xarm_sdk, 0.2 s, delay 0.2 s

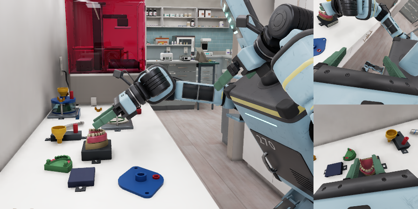R 687 -69 100, 82 -10 -56, -12 -99 -1, 37. L 348 119 241, 15 -77 -62, -92 -34 19, 110. Base. Camera 750 818 334, -26 -94 -20, -96 27 0
right.set_servo_cartesian([687.1, -69.5, 99.9, -179.4, -55.9, -7.5])
right.set_gripper_position(286)
left.set_servo_cartesian([347.7, 118.7, 241.3, 163.0, -49.4, -56.9])
left.set_gripper_position(850)
base.move(0.0, 0.0, 0.0)

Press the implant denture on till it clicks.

right.set_servo_cartesian([687.0, -69.5, 88.1, -179.4, -55.9, -7.4])
base.move(-0.1, 0.1, 0.0)
